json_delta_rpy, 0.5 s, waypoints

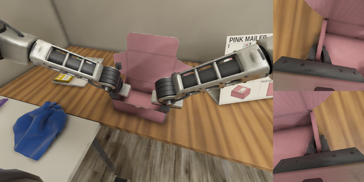R 461 -37 24, 47 -14 -87, -8 -99 12, 18. L 478 186 24, 50 6 -87, -8 -99 -12, 18. Base. Head 14 45. Camera 116 20 432, 69 17 -71, 24 -97 0

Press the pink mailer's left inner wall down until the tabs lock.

{"right": {"position": {"x": 0.2, "y": -1.1, "z": 20.6}, "rotation": {"roll": 4.0, "pitch": 0.5, "yaw": -0.2}, "grip": 0.33}, "left": {"position": {"x": 0.0, "y": 0.2, "z": 20.5}, "rotation": {"roll": -4.1, "pitch": 1.6, "yaw": 0.3}, "grip": 0.33}, "base": {"forward": -0.1, "left": 0.0, "turn_left": 0.0}}
